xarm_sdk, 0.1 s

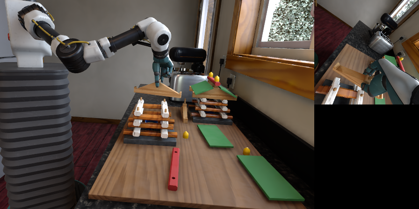R 463 -511 202, 0 -1 -100, 66 75 -1, 14, tips 15 32 124, 23 61 125, 7 61 125, -10 43 56, -22 42 51. Base. Camera 39 -1290 366, 46 84 -28, 88 -46 6
arm.set_servo_cartesian([463.2, -511.1, 201.9, -179.6, 0.4, 138.6])
arm.set_gripper_position(128)
arm.move_thumb(14.9, 31.5, 123.9)
arm.move_index(23.4, 61.0, 125.1)
arm.move_middle(7.0, 61.0, 125.4)
arm.move_ring(-10.1, 42.6, 56.2)
arm.move_little(-21.8, 41.6, 51.2)
base.move(0.0, 0.0, 0.0)

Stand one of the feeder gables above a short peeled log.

arm.set_servo_cartesian([436.5, -528.0, 206.8, -179.8, -0.1, 149.4])
arm.set_gripper_position(0)
arm.move_thumb(16.7, 53.4, 116.0)
arm.move_index(21.6, 50.5, 121.4)
arm.move_middle(5.8, 50.7, 120.7)
arm.move_ring(-10.5, 42.2, 56.6)
arm.move_little(-21.1, 40.8, 52.0)
